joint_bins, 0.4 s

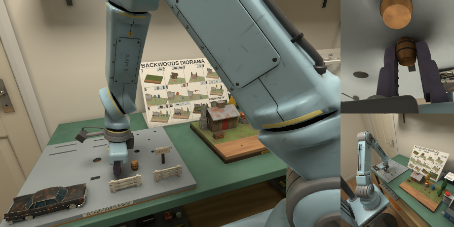R joints -42 33 -9 120 26 29 86, 415 278 38, 0 17 -98, -100 0 0, 20. Torso joints 518. Base. Camera -37 244 370, 88 -26 -39, -29 -96 -3

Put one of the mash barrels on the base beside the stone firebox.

123 109 115 128 108 152 131 54 128 128 128 128
